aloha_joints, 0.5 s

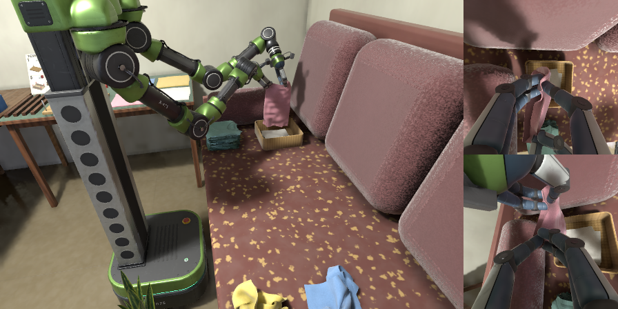R joints -38 35 86 33 -54 109, 659 268 990, 64 36 -67, 14 -92 -36, 0, tips 0 -4 145, 12 4 148, -12 7 146. L joints 13 48 74 52 -110 91, 746 269 978, 30 -10 -95, -7 -99 8, 0, tips 0 9 145, 12 -4 146, -12 -5 147. Torso joints 519. Base. Camera 322 -1043 1454, 9 83 -55, 99 -14 -5
[0.227, 0.836, 1.292, 0.902, -1.912, 1.585, 0.00, 0.000, 0.009, 0.145, 0.012, -0.004, 0.146, -0.012, -0.005, 0.147, -0.658, 0.604, 1.505, 0.573, -0.940, 1.898, 0.00, 0.000, -0.004, 0.145, 0.012, 0.004, 0.148, -0.012, 0.007, 0.146, 0.519, 0.000, 0.000, 0.000]

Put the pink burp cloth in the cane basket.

[0.238, 0.828, 1.278, 0.881, -1.908, 1.550, 0.00, 0.000, -0.017, 0.130, 0.012, 0.017, 0.135, -0.012, 0.016, 0.135, -0.678, 0.612, 1.463, 0.557, -0.911, 1.892, 0.00, 0.000, 0.008, 0.139, 0.012, -0.009, 0.142, -0.012, -0.001, 0.143, 0.519, 0.000, 0.000, 0.000]
